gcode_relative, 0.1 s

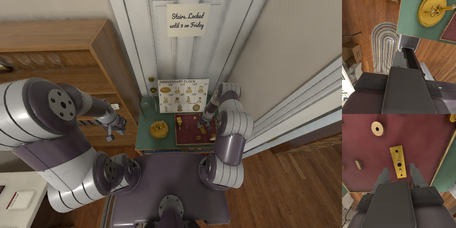R 436 -289 53, -1 0 -100, 19 -98 0, 58. L 281 241 325, 1 0 -100, 0 -100 0, 0. Base. Camera 20 -23 902, 54 -1 -84, -3 -100 -1

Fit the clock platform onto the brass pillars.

T2 G91 G1 X0.0 Y0.0 Z0.0 A0.0 B0.0 C0.0 S0.1
